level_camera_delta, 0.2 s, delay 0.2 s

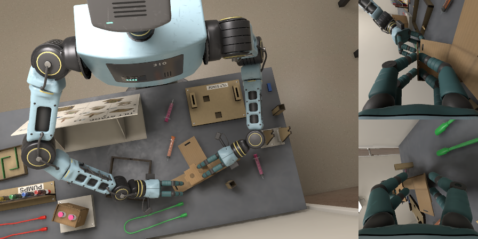R -9 1247 6, 89 46 0, -46 89 0, 40, tips 19 -28 131, 19 28 131, -19 33 132, -19 -28 131. L 90 1204 73, -81 36 -46, 31 93 18, 0, tips 19 6 130, 19 -7 130, -19 -7 130, -19 6 131. Base. Camera 2101, 0 98 21, 100 0 0

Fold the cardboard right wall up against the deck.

R534472524500500504501t500500500i500500500m500495499r500500500 L498500498501500498500t500488494i500521488m500519489r500477486 B500500500
